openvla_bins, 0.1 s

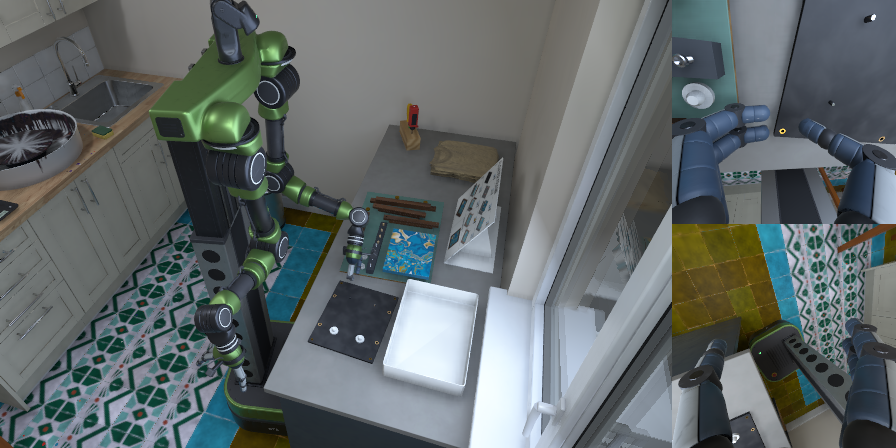R -328 432 1397, -31 67 67, -85 -52 13, 126, tips 0 -75 146, 12 74 147, -12 74 147. L 66 202 1850, -1 84 55, -26 53 -81, 28, tips 0 23 129, 12 -22 131, -12 -22 130. Base. Camera 1443, -3 -74 -67

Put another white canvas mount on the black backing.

128 128 128 128 128 128 255 128 128 128 128 128 128 128 128 128 134 115 140 128 128 128 56 128 128 128 128 128 128 128 128 128 128 128 128
